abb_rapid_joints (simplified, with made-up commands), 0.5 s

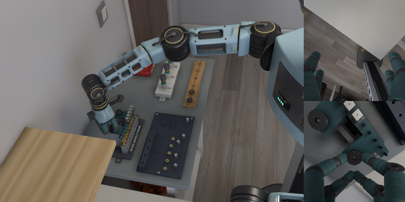R joints 88 35 -104 43 -80 78 83, 612 -361 107, 0 1 -100, -25 97 1, 18, tips 19 -17 130, 19 17 130, -19 4 130, -19 -5 130. L joints 151 46 -147 109 -55 75 -52, 443 260 285, 0 0 -100, 0 -100 0, 112, tips 19 66 131, 19 -66 131, -19 -66 131, -19 66 131. Torso joints 775. Base. Camera 628 460 1072, -16 -66 -73, -93 35 -11
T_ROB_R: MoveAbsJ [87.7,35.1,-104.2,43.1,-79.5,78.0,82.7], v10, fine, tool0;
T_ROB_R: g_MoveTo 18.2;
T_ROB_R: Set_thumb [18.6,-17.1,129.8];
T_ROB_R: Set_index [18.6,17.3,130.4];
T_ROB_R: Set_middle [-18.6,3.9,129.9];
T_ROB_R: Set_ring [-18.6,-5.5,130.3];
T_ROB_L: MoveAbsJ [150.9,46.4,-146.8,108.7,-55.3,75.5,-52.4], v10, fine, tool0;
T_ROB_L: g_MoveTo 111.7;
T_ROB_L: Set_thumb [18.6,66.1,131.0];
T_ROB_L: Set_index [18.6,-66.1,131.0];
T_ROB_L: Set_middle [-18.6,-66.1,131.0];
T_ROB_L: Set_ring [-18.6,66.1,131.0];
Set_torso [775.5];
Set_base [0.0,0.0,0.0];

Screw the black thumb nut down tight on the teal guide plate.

T_ROB_R: MoveAbsJ [87.8,35.5,-104.5,42.5,-79.3,77.9,103.3], v20, fine, tool0;
T_ROB_R: g_MoveTo 3.6;
T_ROB_R: Set_thumb [19.0,7.6,117.3];
T_ROB_R: Set_index [18.6,-20.0,107.6];
T_ROB_R: Set_middle [-18.6,-29.9,103.2];
T_ROB_R: Set_ring [-18.6,28.7,103.6];
Set_base [-0.1,0.0,0.0];
